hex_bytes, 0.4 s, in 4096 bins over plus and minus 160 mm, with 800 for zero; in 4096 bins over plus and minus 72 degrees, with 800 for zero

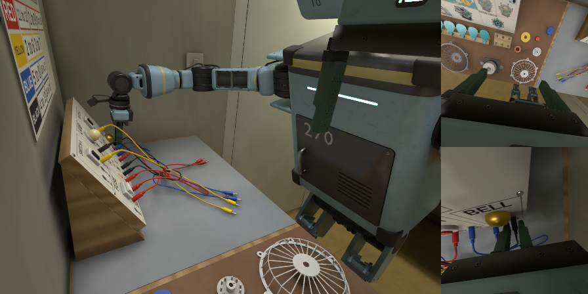R -353 353 798, -10 99 -5, -48 -1 88, 17. L 147 71 195, 0 100 0, -48 0 88, 110. Base. Camera 441, 3 41 91, 100 -7 0

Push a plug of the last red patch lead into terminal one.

7ED8077BB800800800D79800800800800800800000800800800
